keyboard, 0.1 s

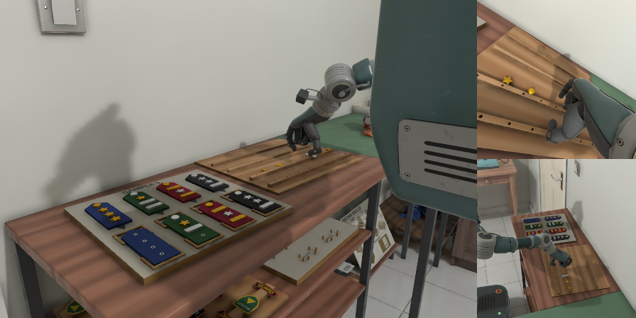R 172 285 939, 1 100 -3, -54 3 84, 33, tips 15 14 109, 15 80 110, 7 43 74, -10 40 66, -22 39 60. Base. Camera 1175, 0 30 95, 100 1 0

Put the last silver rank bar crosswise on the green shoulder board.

> d9 f3 w14 q3
